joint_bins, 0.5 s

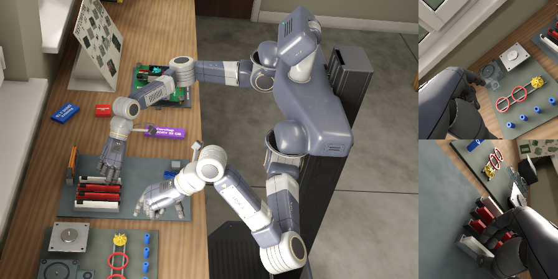R joints 11 78 -82 61 95 -51 -53, 591 81 47, 27 6 -96, 0 100 6, 15, tips 15 32 124, 24 62 126, 6 61 125, -10 40 66, -21 39 60. L joints 80 83 -47 103 80 -97 15, 431 396 251, 1 1 -100, -100 0 -1, 72, tips 15 13 123, 15 -106 123, 6 -43 74, -10 -40 66, -21 -39 59. Torso joints 462. Base. Camera 451 1271 1293, -10 -74 -66, -99 4 11

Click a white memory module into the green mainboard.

127 126 128 126 128 129 126 37 128 130 128 129 126 129 129 126 128 128 128 128 128 128 128 128 128 128 128 128 128 128 192 128 128 128 128 128 128 128 128 128 128 128 128 128 128 128 128 128 128 128
